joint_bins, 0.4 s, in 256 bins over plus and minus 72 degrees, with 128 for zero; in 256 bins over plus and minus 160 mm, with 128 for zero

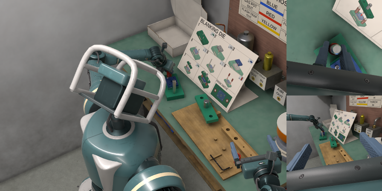R joints 25 19 18 123 -83 88 -34, 414 -166 336, 32 95 -7, 94 -31 11, 110. L joints 54 84 -69 86 -114 51 43, 479 603 72, 44 27 -86, 52 -86 -1, 24. Torso joints 358. Base. Camera -130 -765 1275, 23 70 -67, 92 -39 -9

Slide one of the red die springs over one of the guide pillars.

128 128 128 128 128 128 128 255 128 128 128 128 128 128 128 91 128 128 128 128
